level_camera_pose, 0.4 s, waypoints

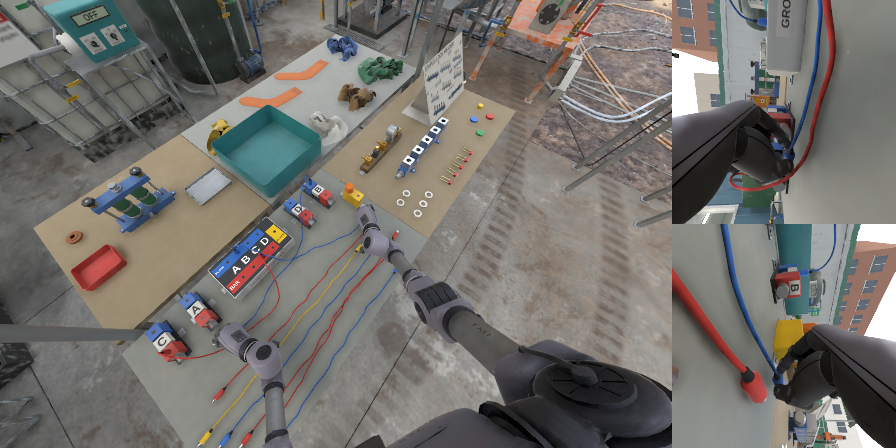R 144 877 490, 43 64 64, -68 -24 69, 2, tips 12 33 124, 21 56 125, 5 44 71, -11 40 64, -27 38 58. L -385 875 -7, -74 64 -24, 47 23 -85, 1, tips 12 -35 124, 21 -59 125, 5 -44 71, -11 -40 63, -27 -38 57. Base. Head -24 64. Camera 899, 0 89 45, 100 0 0
R536719372543564564432476569002t500500500i500500500m500500500r500500500l500500500 L404719248426564476547523415001t500500500i500500500m500500500r500500500l500500500 B500500500 E500500

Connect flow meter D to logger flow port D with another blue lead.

R527710363543564564432476569000t505520493i499482491m500500495r500500495l500500497 L404703250426563476547523415000t505486496i499512496m500500495r500500496l500500497
